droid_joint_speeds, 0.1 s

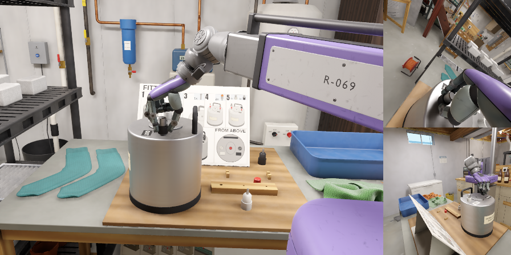R joints -37 94 74 29 -71 -53, 481 447 250, -1 -1 -100, 6 100 -1, 17, tips 14 31 122, 24 63 123, 6 63 122, -8 30 74, -17 31 66. Torso joints 712. Base. Camera -218 324 490, 94 7 -32, 8 -100 3

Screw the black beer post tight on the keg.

[-0.35, 0.01, -0.110, -1.43, 0.60, 2.56, 0.97, 0.004, 0.021, -0.005, -0.010, -0.020, -0.004, -0.002, -0.010, -0.001, 0.000, 0.000, 0.000, -0.001, -0.004, -0.012, 0.000, 0.000, 0.000, 0.00]
